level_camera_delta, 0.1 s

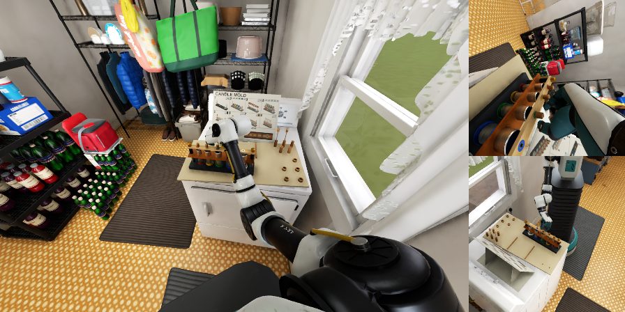R -84 470 579, 3 82 57, -100 -1 7, 14, tips 15 25 124, 15 65 125, 7 44 64, -10 41 58, -22 40 52. Base. Head -26 43. Camera 1558, 0 69 73, 100 0 0

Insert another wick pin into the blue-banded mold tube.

R524478506495509502499t500501500i499502501m500499508r500499504l501499504 B500500500
